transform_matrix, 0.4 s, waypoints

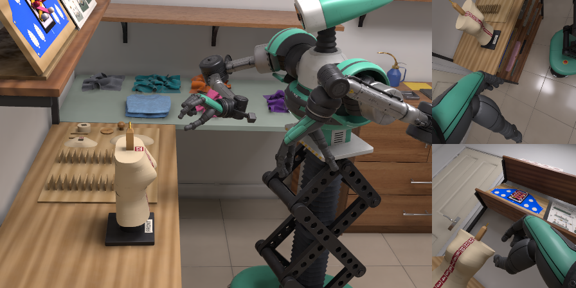R 497 27 304, 84 27 -47, 45 14 88, 18, tips 16 24 124, 15 70 125, 7 44 74, -10 40 66, -22 39 59. L 339 494 362, -23 27 -93, -60 72 36, 96, tips 15 12 123, 21 -106 124, 4 -106 125, -13 -107 122, -28 -104 102. Base. Camera 949 1456 910, -33 -85 -41, -94 34 6
right matrix: -0.301 0.450 0.841 0.497 0.954 0.138 0.267 0.027 0.004 0.882 -0.471 0.304; gripper: 0.018; thumb: 0.016 0.024 0.124; index: 0.015 0.070 0.125; middle: 0.007 0.044 0.074; ring: -0.010 0.040 0.066; little: -0.022 0.039 0.059
left matrix: -0.769 -0.596 -0.232 0.339 -0.639 0.719 0.271 0.494 0.005 0.357 -0.934 0.362; gripper: 0.096; thumb: 0.015 0.012 0.123; index: 0.021 -0.106 0.124; middle: 0.004 -0.106 0.125; ring: -0.013 -0.107 0.122; little: -0.028 -0.104 0.102
base: 0.000 0.000 0.000

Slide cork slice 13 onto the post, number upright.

right matrix: 0.097 0.611 0.786 0.505 0.991 -0.135 -0.018 -0.089 0.095 0.780 -0.618 0.274; thumb: 0.015 0.023 0.124; middle: 0.007 0.043 0.074; little: -0.021 0.040 0.059
left matrix: -0.769 -0.596 -0.231 0.338 -0.640 0.720 0.271 0.494 0.005 0.356 -0.935 0.362
